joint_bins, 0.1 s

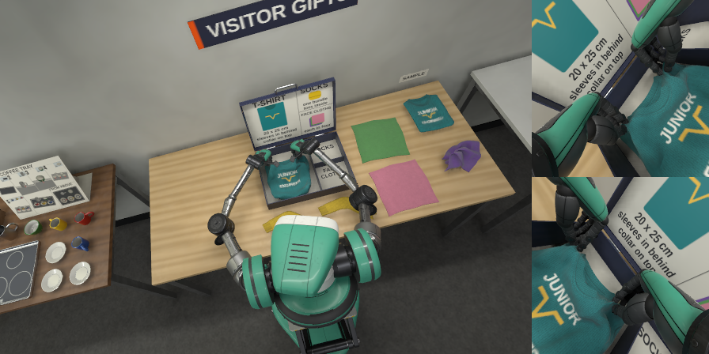R joints 78 23 -47 73 51 -74 10, 695 -101 868, -1 2 -100, 91 41 0, 0, tips 15 37 125, 22 51 126, 3 52 126, -12 47 122, -27 48 109. L joints 95 26 -76 71 67 -61 21, 694 54 872, 0 -2 -100, -90 43 -1, 0, tips 14 -43 124, 23 -54 127, 4 -46 124, -12 -47 122, -28 -49 110. Torso joints 159. Base. Camera -155 25 2270, 48 4 -87, -21 -97 -16

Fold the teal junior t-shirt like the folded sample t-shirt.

128 128 128 130 128 127 129 0 128 128 128 128 128 128 128 128 128 128 128 128 128 128 128 129 129 128 131 128 127 129 0 128 128 128 128 128 128 128 128 128 128 128 128 128 128 128 128 128 128 128
